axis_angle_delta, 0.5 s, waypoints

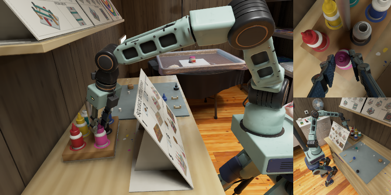R 639 35 972, 32 -23 -92, -61 -79 -2, 32. Base. Camera 432 651 1342, 4 -92 -40, -100 -1 -7

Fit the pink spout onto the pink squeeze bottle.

position: -0.1 0.1 0.1; rotation: 0.14 0.99 -0.02 1.2; gripper: 4.7
base: 0.0 0.0 0.0
